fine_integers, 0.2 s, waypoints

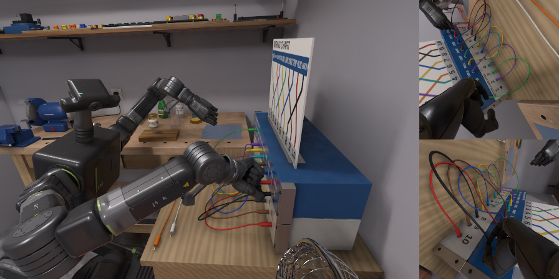R 701 -219 141, 79 -7 -60, -3 99 -16, 1, tips 18 35 106, 18 57 108, 7 46 63, -11 43 55, -22 42 50. L 540 229 196, 56 61 -56, -54 78 31, 12, tips 18 -27 107, 17 -66 108, 7 -44 74, -10 -40 66, -22 -39 60. Base. Camera 612 -694 513, -9 91 -41, 100 8 -4
70059,-21920,14105,-1221,22213,-1594,147,1762,3480,10639,1847,5689,10772,662,4565,6262,-1060,4313,5539,-2226,4221,5038,54004,22879,19554,-4967,21891,6846,1238,1786,-2749,10661,1733,-6610,10778,655,-4364,7384,-1017,-4007,6594,-2155,-3886,6009,0,0,0

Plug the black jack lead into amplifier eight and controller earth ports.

70678,-21983,14071,-1190,22207,-1598,0,1962,5680,9239,2247,3789,9472,663,4563,6271,-1081,4327,5504,-2215,4141,5127,54029,22871,19544,-4970,21895,6843,1237,1783,-2743,10661,1716,-6640,10775,655,-4367,7396,-1024,-4005,6600,-2129,-3886,5992,9,2,2
